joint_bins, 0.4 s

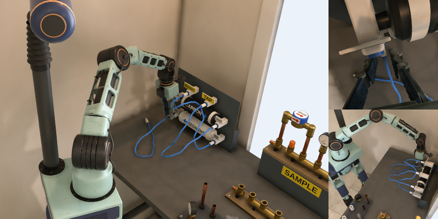R joints -64 60 -35 68 32 52 9, 515 460 85, 16 5 -99, 32 -95 1, 29. Torso joints 420. Base. Camera -206 -1016 1226, 35 75 -56, 92 -39 6

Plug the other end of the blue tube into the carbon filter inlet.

128 105 148 150 115 119 67 54 128 128 128 128
